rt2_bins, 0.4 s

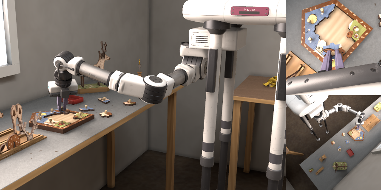R 687 387 940, 28 -23 -93, -64 -77 0, 10. Base. Camera -262 1586 1385, 42 -87 -25, -90 -43 1

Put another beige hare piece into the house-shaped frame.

0 148 119 127 130 129 69 255 128 128 128
